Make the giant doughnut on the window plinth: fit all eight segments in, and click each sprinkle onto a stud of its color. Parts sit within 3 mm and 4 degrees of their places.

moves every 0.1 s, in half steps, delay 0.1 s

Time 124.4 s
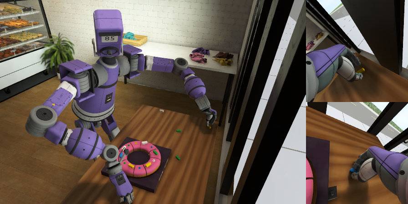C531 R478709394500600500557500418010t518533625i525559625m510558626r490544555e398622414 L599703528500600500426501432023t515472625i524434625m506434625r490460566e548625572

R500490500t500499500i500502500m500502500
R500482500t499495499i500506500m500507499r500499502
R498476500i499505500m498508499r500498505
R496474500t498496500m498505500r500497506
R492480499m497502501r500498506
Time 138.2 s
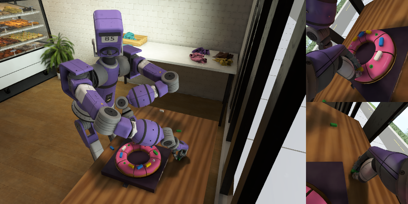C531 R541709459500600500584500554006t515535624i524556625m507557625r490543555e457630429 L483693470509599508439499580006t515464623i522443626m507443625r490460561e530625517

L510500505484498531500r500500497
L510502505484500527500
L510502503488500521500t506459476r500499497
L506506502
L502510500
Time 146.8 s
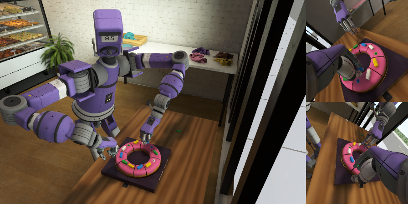C531 R452681429500600500578500563023t515528625i524566625m506566626r490540566e365618427 L501687464496600499555503583007t516465624i525444625m506443625r489457556e544607544

R476502494500508500500 L526510496
R486504497500506500500 L510514497
R494504500 L504516498
L500510500t502474489
L500504500
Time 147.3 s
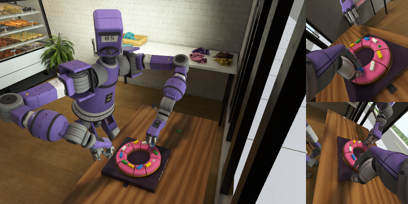C531 R449681428500600500580500559023t515528625i524566625m506566626r490540566e362618430 L504690463496600499555503584007t515465624i525444625m506443625r489457556e545610545

L500500500500498500500
L500500500
hold
L500502500t504469486i495518492m500515492
L500508498t506459477i494523488m499520488
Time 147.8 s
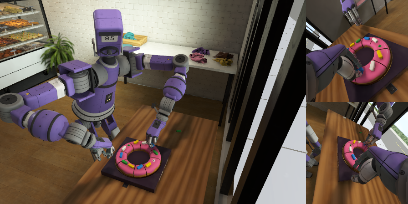C531 R449681428500600500580500559023t515528625i524566625m506566626r490540566e362618430 L504690464496600499554503584007t514465624i523444625m507443625r489457556e545610545

L500516496t506458476i496524488
L498514496t507457475i497525487m497521488e499502492
hold
L500506500i495524488m498522487
R500500498 L502508498
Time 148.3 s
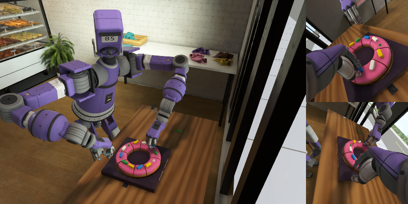C531 R449681428500600500580500559023t515528625i524566625m506566626r490540566e362618430 L504692463496600498554503584006t513465624i524446625m506443625r489457556e545611544

L502510500
L502514504
L502520504
L504530504
L506536506
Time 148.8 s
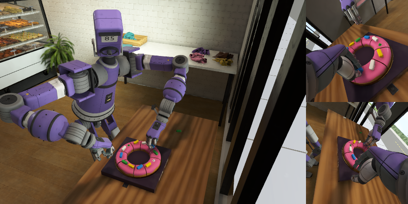C531 R449681428500600500580500559023t515528625i524566625m506566626r490540566e362618430 L505693463496600498554504584006t513465624i523445625m506443625r489457556e545612544

L506540506t506466483i497518492m499517491
L502528506t502488496i499506498m500506498
L502512504t498501500i500499500m501500500
L500506502t498502500i499499500m502499500
L498500500t499502500i499499500m501499500
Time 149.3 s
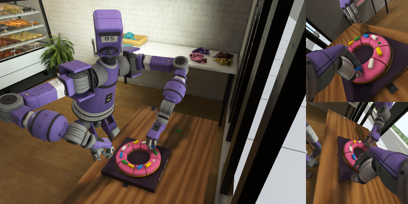C531 R449682428500600500580500559023t515528625i524566625m506566626r490540566e362618430 L505694463496600498554503584009t514467624i523443626m506442625r489457556e545613544

L498498500t499502500i500498500m500498500
Lt500504500i500493500m500494500r500501502
Lt501506500i501492499m500492500r500501505
Lt501503501i501494500m500495501r501501505
L502500500r501501506
